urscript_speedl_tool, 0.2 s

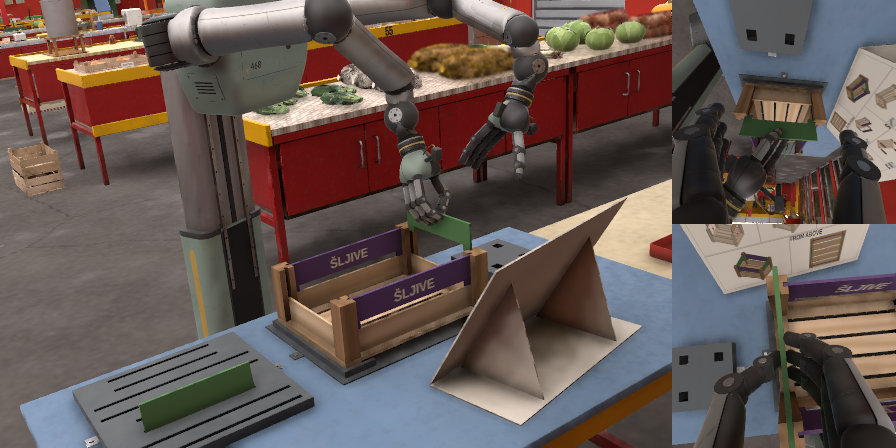R 166 546 1521, 23 87 -44, -85 -4 -52, 0, tips 0 -10 145, 23 8 146, 0 8 147, -23 8 146. L 309 470 1605, -43 86 -28, 56 1 -83, 126, tips 0 76 145, 23 -74 147, 0 -74 147, -23 -74 147. Base. Camera 722, -3 34 94, 100 10 0

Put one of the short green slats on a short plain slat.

speedl(in_tool([-0.015, 0.000, 0.027, 0.00, 0.00, 0.00]), a=5) # right
rq_move(255) # right
set_thumb([0.000, 0.000, 0.000]) # right
set_index([0.000, 0.000, 0.000]) # right
set_middle([0.000, 0.000, 0.000]) # right
set_ring([0.000, -0.006, -0.005]) # right
speedl(in_tool([0.000, 0.000, 0.000, 0.00, 0.00, 0.00]), a=5) # left
rq_move(0) # left
set_thumb([0.000, 0.000, 0.000]) # left
set_index([0.000, 0.000, 0.000]) # left
set_middle([0.000, 0.000, 0.000]) # left
set_ring([0.000, 0.000, 0.000]) # left
set_base([0.000, 0.000, 0.00])
